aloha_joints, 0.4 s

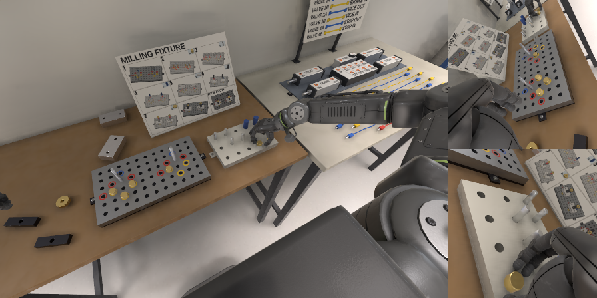R joints 91 79 -122 101 103 -25 -29, 464 -361 37, 0 0 -100, 79 61 0, 28, tips 13 19 104, 20 60 106, 5 60 105, -8 34 56, -18 32 50. L joints 104 87 -103 109 118 -64 -49, 429 337 210, 0 0 -100, -42 91 0, 81, tips 13 10 103, 18 -89 104, 3 -90 105, -11 -90 102, -24 -88 86. Torso joints 770. Base. Camera 119 -34 583, 55 -28 -79, -45 -89 0
[1.819, 1.512, -1.805, 1.909, 2.053, -1.114, -0.851, 1.00, 0.013, 0.010, 0.103, 0.018, -0.089, 0.104, 0.003, -0.090, 0.105, -0.011, -0.090, 0.102, -0.024, -0.088, 0.086, 1.580, 1.372, -2.124, 1.766, 1.796, -0.428, -0.504, 0.35, 0.013, 0.019, 0.104, 0.020, 0.060, 0.106, 0.005, 0.060, 0.105, -0.008, 0.034, 0.056, -0.018, 0.032, 0.050, 0.770, 0.000, 0.000, 0.000]

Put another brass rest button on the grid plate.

[1.819, 1.511, -1.805, 1.909, 2.054, -1.114, -0.852, 1.00, 0.013, 0.010, 0.103, 0.018, -0.089, 0.104, 0.003, -0.090, 0.105, -0.011, -0.090, 0.102, -0.024, -0.088, 0.086, 1.577, 1.363, -2.126, 1.765, 1.788, -0.421, -0.493, 0.16, 0.013, 0.029, 0.104, 0.020, 0.053, 0.106, 0.005, 0.054, 0.105, -0.008, 0.034, 0.055, -0.017, 0.032, 0.050, 0.770, 0.000, 0.000, 0.000]
